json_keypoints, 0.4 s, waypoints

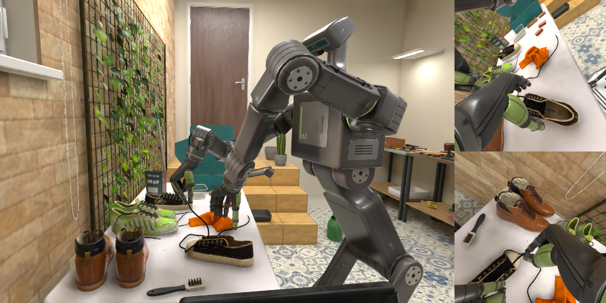R 506 -91 179, -21 25 -95, 95 -17 -25, 0, tips 15 38 126, 17 52 126, 7 44 66, -10 42 58, -21 41 53. L 385 -5 135, 2 -1 -100, -5 100 -1, 88, tips 15 5 124, 21 -99 126, 4 -99 125, -12 -98 122, -28 -99 105. Base. Camera 643 811 467, -29 -95 -13, -96 29 2
{"right": {"points": [530.2, -121.1, 292.6, 496.0, -89.2, 181.5, 515.1, -92.6, 176.5], "thumb": [14.9, 38.0, 125.6], "index": [16.6, 52.5, 125.9], "middle": [6.5, 44.4, 65.7], "ring": [-9.6, 42.2, 58.0], "little": [-21.1, 40.5, 52.5]}, "left": {"points": [382.5, -3.8, 254.9, 382.4, 48.8, 134.2, 387.4, -59.3, 135.6], "thumb": [14.8, 4.5, 124.3], "index": [21.3, -98.7, 125.7], "middle": [3.8, -98.7, 124.9], "ring": [-12.5, -98.3, 121.9], "little": [-27.7, -98.7, 105.2]}, "base": [0.0, 0.0, 0.000]}

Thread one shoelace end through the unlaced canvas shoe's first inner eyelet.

{"right": {"points": [529.9, -119.7, 293.3, 495.8, -87.9, 182.3, 514.9, -91.3, 177.3], "thumb": [15.9, 50.0, 121.8], "index": [18.5, 42.2, 122.7], "middle": [6.5, 44.4, 65.5], "ring": [-9.7, 42.3, 57.9], "little": [-20.8, 40.6, 52.4]}, "left": {"points": [382.6, -3.3, 255.4, 389.3, 49.8, 135.1, 380.1, -58.1, 135.7], "thumb": [14.7, 4.5, 124.3], "middle": [3.8, -98.9, 124.9], "ring": [-12.4, -98.5, 121.9], "little": [-27.6, -98.9, 105.1]}, "base": [-0.2, -0.1, 0.000]}
